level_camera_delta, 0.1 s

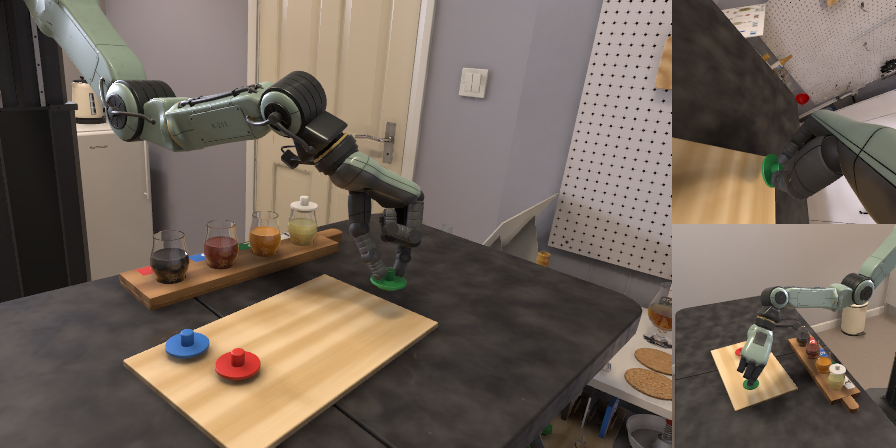R 98 278 645, 17 92 -34, 94 -5 32, 3, tips 20 40 148, 22 70 150, 8 53 78, -13 50 70. Camera 1293, 2 32 95, 100 -7 0

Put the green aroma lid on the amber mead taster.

R476487521500499501498t500505499i501495498m500500500r500500500
